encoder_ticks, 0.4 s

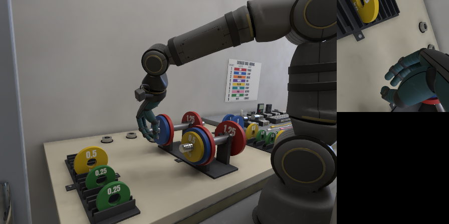R joints -23 -4 13 114 -23 58 31, 374 161 133, -23 -28 -93, 95 13 -28, 11, tips 13 31 102, 19 56 105, 5 55 104. Torso joints 452. Base. Camera -88 439 301, 80 -57 -18, -57 -82 4
1792,2006,2193,3345,1788,2704,2404,11,13,31,102,19,56,105,5,55,104,452,0,0,2048

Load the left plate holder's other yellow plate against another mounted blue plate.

1710,2211,2232,3150,1623,2627,2739,19,13,23,105,20,55,106,5,55,105,452,0,0,2048
